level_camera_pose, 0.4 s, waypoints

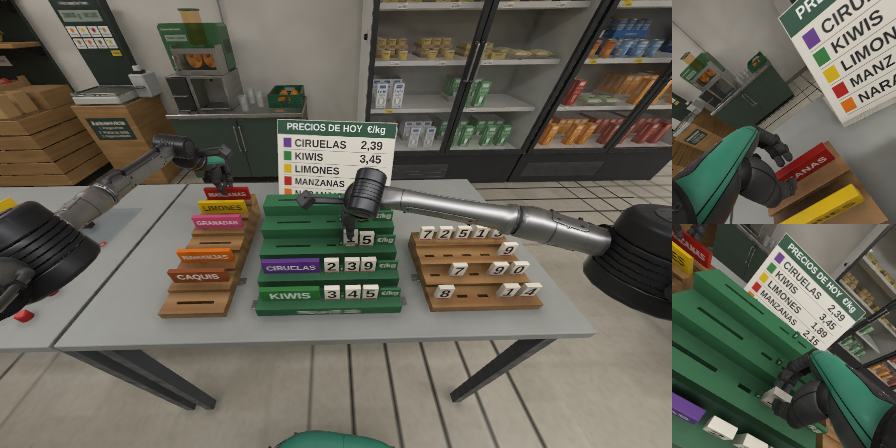R 31 396 416, 0 100 5, -1 -5 100, 11, tips 15 32 124, 24 59 125, 7 59 126, -10 42 56, -22 42 51. L -358 404 629, 1 100 7, 3 7 -100, 22, tips 15 -28 124, 24 -66 126, 7 -65 125, -10 -40 66, -22 -39 60. Base. Head 6 38. Camera 544, 0 67 74, 100 1 0
R508599354500600505499495600011t500500500i500500500m500500500r500500500l500500500 L411601407501600507503507400022t500500500i500500500m500500500r500500500l500500500 B500500500 E500500

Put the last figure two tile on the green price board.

R514589356500600505499495600023t500496500i500506500m499507500r500499506l501498505 Lt500499500
